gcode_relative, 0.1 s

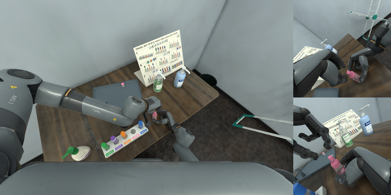R 422 -58 39, 24 88 -40, 97 -26 1, 30, tips 17 21 123, 25 66 125, 6 69 124, -13 40 67. L 417 -43 134, 11 -3 -99, -63 77 -10, 22, tips 17 -28 124, 25 -66 125, 6 -66 124, -13 -40 66. Base. Head 0 57. Camera 120 -1 726, 55 0 -84, 0 -100 0

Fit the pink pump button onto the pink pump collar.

T1 G91 G1 X0.0 Y0.0 Z0.0 A0.0 B0.0 C0.0 S44.2
T1 M100 (thumb) 0.0 -4.3 0.0
T1 M100 (index) 0.6 7.1 0.0
T1 M100 (middle) 0.0 5.1 0.0
T2 G91 G1 X0.2 Y18.9 Z0.6 A0.0 B0.0 C0.0 S22.6
